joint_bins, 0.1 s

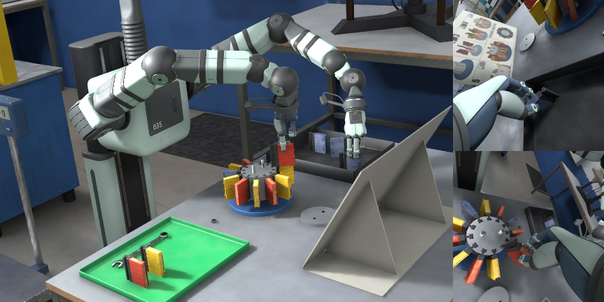R joints 126 -2 45 60 25 -74 -114, 518 18 158, 8 -14 -99, -53 84 -16, 7, tips 13 30 105, 18 50 104, 3 49 102, -8 34 56. L joints 125 36 30 78 20 -39 -86, 583 257 61, -5 9 -99, -54 83 10, 7, tips 12 -31 104, 20 -51 105, 5 -51 105, -9 -36 47. Torso joints 598. Base. Camera 1416 -1276 784, -60 71 -37, 79 61 -9

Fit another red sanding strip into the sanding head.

127 126 127 126 128 127 128 0 128 128 128 128 128 128 128 128 128 128 128 128 128 128 128 128 128 128 128 0 128 132 130 128 126 129 128 125 130 128 128 128 128 128 128 128
